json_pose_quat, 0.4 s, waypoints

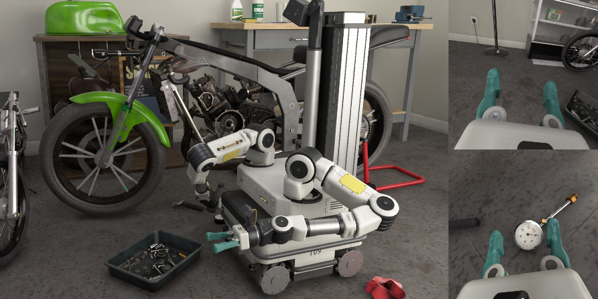R 141 -411 73, -57 -52 -64, -70 71 5, 72. L 428 336 336, 99 -10 -7, -11 -99 -12, 72. Camera 767 1321 910, -34 -90 -29, -94 35 1
{"right": {"position": [0.141, -0.411, 0.073], "rotation": [0.399, 0.355, -0.834, 0.141], "gripper": 0.072}, "left": {"position": [0.428, 0.336, 0.336], "rotation": [0.007, -0.727, 0.079, -0.682], "gripper": 0.072}}

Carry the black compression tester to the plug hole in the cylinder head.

{"right": {"position": [0.150, -0.419, 0.079], "rotation": [0.395, 0.557, -0.723, 0.109]}}
